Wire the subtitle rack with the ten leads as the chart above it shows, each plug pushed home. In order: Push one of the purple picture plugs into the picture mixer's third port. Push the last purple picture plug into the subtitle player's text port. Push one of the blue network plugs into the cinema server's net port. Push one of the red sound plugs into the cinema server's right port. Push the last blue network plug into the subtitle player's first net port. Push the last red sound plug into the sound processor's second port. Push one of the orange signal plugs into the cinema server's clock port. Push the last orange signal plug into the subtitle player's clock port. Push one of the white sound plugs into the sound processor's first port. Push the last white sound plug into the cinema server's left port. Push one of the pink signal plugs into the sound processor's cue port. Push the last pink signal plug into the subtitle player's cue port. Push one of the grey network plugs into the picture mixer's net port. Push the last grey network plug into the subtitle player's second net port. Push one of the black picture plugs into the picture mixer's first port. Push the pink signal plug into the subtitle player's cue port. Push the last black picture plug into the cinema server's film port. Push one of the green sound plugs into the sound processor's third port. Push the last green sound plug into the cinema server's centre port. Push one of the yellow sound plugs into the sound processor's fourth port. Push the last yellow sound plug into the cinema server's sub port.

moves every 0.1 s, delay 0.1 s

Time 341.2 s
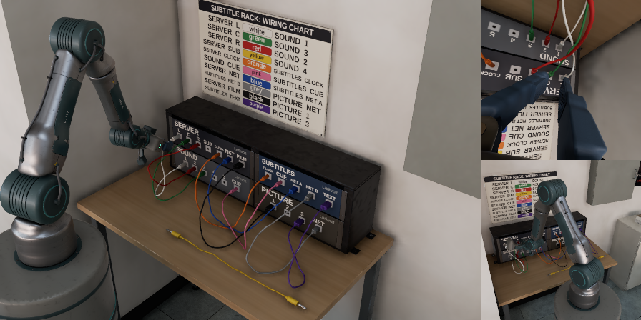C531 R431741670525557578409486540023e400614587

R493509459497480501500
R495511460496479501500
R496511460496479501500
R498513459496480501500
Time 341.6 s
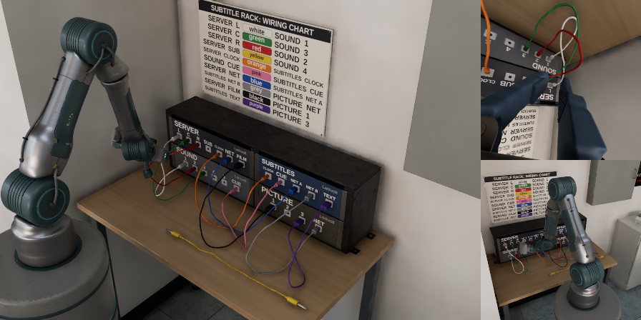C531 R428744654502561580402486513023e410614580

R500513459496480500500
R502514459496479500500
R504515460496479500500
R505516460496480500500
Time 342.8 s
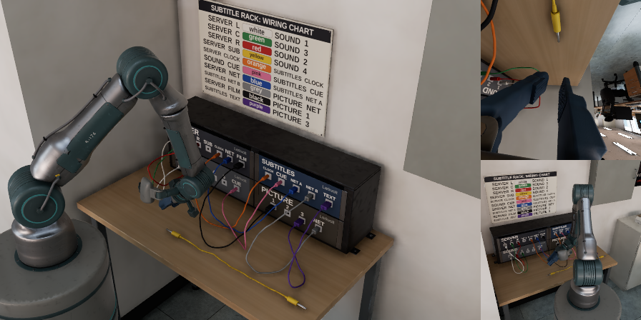C531 R439765611446570548424484437023e444632567

R517525488497482497500
R510521493498486498500
R503511498498492498500
R500504499499497499500
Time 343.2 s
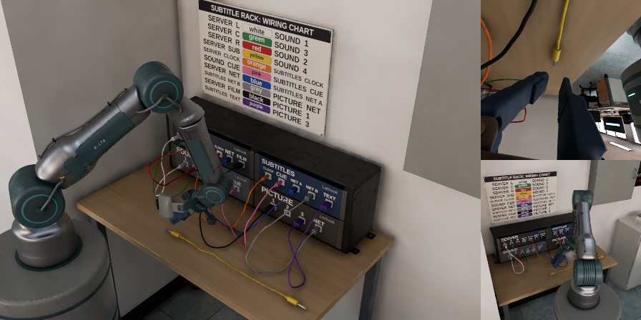C531 R445774606439572533439484422023e449641570

hold
hold
hold
hold
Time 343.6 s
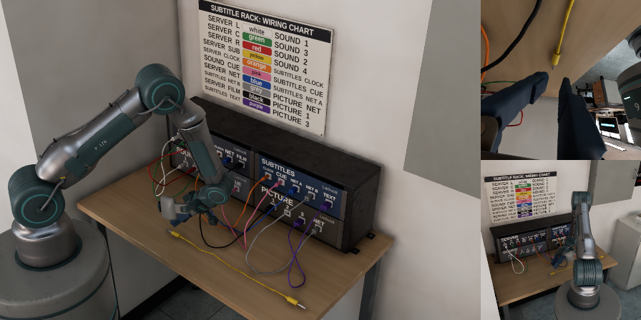C531 R445775606439573531440483422023e449641570

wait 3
R497510503505502506500
R495521505510503512500
R495527504512504514500
R497522503511503512500
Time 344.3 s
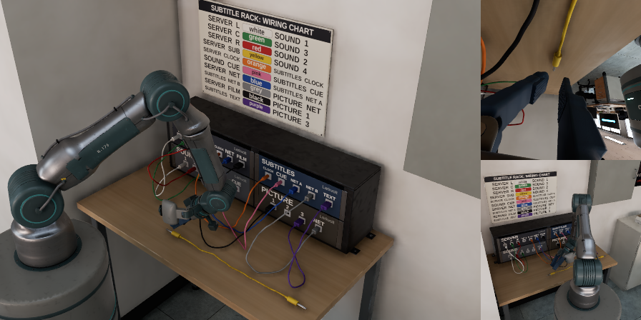C531 R444780608433563539440484422023e457653569

R497519501507502507500
R498517500
R499512500
R499506500
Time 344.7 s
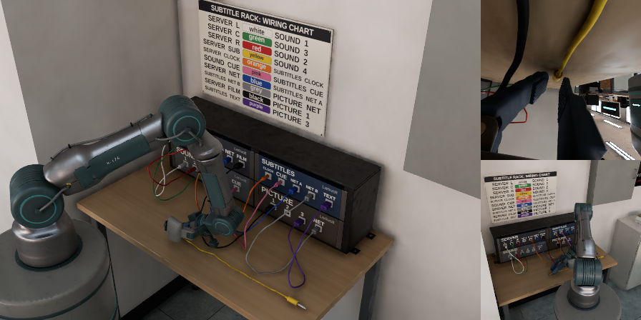C531 R444788608428553545439485422023e462663569

R499503500499500500486
R499502499
hold
hold
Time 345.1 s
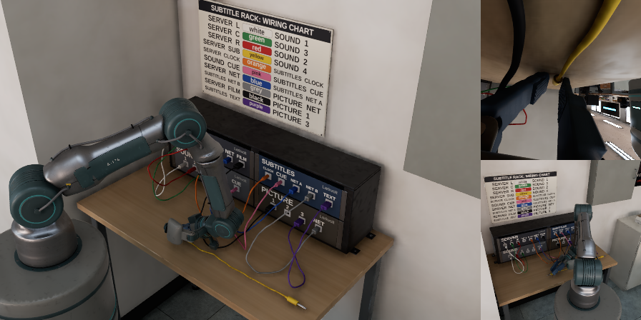C531 R444789609428553545440485422022e462664569

hold
hold
hold
hold
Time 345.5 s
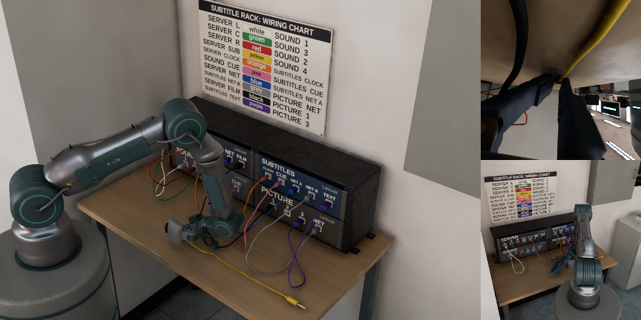C531 R444789609428553545439484422013e462664569

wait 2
R490491497500499499500
R481479495500497499500
R470466495500495499500
R463461497499494500500
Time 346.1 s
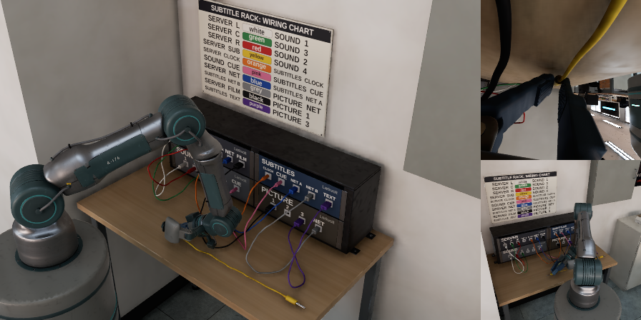C531 R440784608428554544441485421013e458656569

R457462501
R454466506500497501500
R452472511500498500500
R450477516
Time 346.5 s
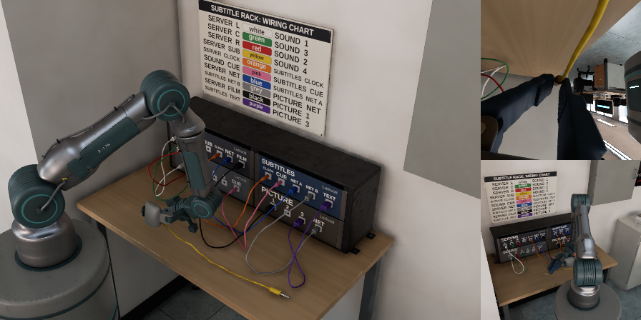C531 R423770609426554540445485418013e447641574

R449482520499500499500
R449484522498500498500
R451485525498500497500
R452485527498500496500
